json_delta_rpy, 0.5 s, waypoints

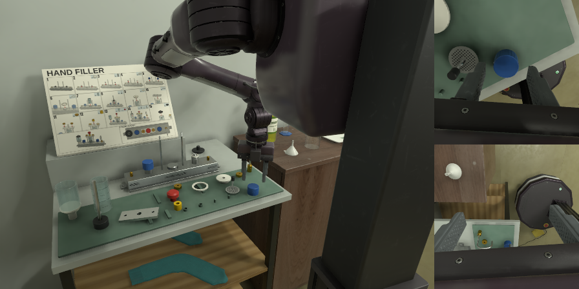R 420 -333 362, -1 0 -100, -96 -26 1, 110. L 355 7 66, 0 0 -100, -45 -89 0, 54. Camera -404 382 531, 88 -28 -39, -31 -95 1

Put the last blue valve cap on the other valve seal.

{"right": {"position": {"x": 0.0, "y": 0.3, "z": 0.1}}, "left": {"position": {"x": 0.2, "y": 0.9, "z": -33.2}}}
